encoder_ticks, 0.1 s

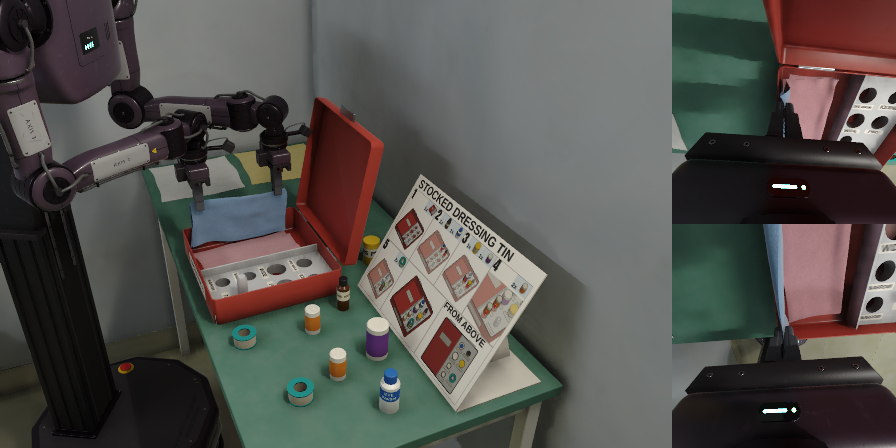R joints 0 -1 -56 94 -15 -94 41, 264 105 135, 0 -1 -100, 50 -86 1, 3. L joints -3 0 -3 97 -1 -94 34, 438 204 137, 0 0 -100, 50 -87 0, 2. Torso joints 919. Base. Camera 751 -1185 868, -10 86 -51, 99 11 0
2043,2040,1406,3113,1878,976,2516,3,2016,2048,2013,3155,2037,976,2434,2,919,0,0,2048

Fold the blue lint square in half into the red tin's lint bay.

2044,2043,1406,3107,1879,986,2516,6,2016,2048,2013,3148,2038,983,2434,0,919,0,0,2048
